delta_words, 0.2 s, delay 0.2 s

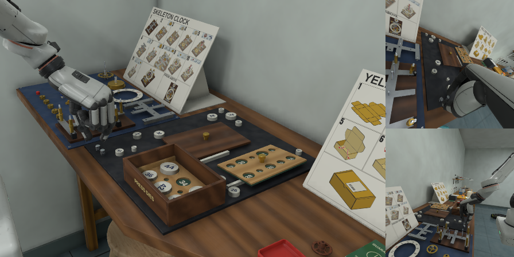R -250 495 941, 0 100 0, 100 0 -9, 6, tips 22 47 177, 22 87 178, 9 62 106, -14 57 93, -30 56 85. Base. Camera 555, 0 45 89, 100 -1 0

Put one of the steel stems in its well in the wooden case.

R right 1 down 29 away 7 tipaway 0 open 1t500499500i500500500m500500500r500500500l500500500 B500500500
